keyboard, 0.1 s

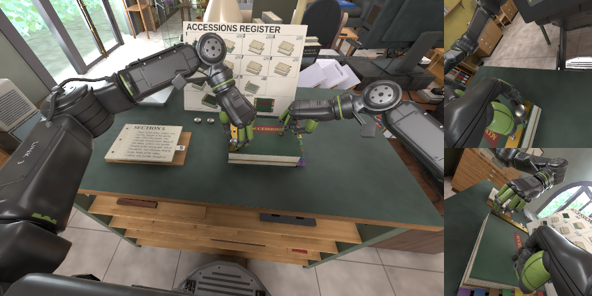R 185 367 380, -34 93 11, -89 -36 30, 0, tips 21 44 80, 17 51 125, 6 44 75, -10 40 66, -20 34 61. L 32 354 341, 0 100 0, -68 0 73, 22, tips 15 -31 125, 24 -67 126, 6 -69 125, -10 -40 67, -21 -39 60. Base. Head 7 49. Camera 435, 0 75 66, 100 0 0

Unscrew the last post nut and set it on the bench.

L> q3 x5 thumb 0 -2 0
